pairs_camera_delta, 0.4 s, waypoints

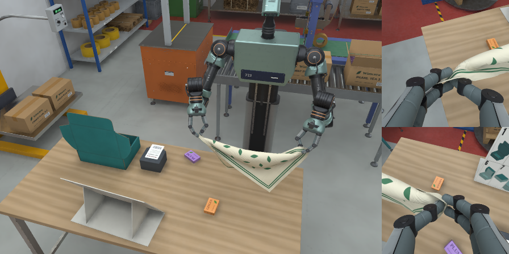R 33 33 1506, 6 100 5, -100 6 -3, 0, tips 0 -10 145, 12 2 146, -12 4 147. L 498 104 1384, -30 94 14, -79 -33 52, 0, tips 0 15 144, 12 3 146, -12 7 144. Base. Camera 1297, -4 -78 -62

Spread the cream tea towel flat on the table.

R: position x=+8 y=-8 z=+1 rotation rx=-0.3 ry=-0.2 rz=+0.3 thumb thumb_x=+0 thumb_y=+12 thumb_z=-5 index index_x=+0 index_y=-7 index_z=-4 middle middle_x=+0 middle_y=-9 middle_z=-4 | L: position x=+8 y=-6 z=+3 rotation rx=-0.3 ry=-0.2 rz=+0.3 thumb thumb_x=+0 thumb_y=-5 thumb_z=-2 index index_x=+0 index_y=+5 index_z=-4 middle middle_x=+0 middle_y=+2 middle_z=-1 | base forward=+11 left=-10 turn_left=+0.0
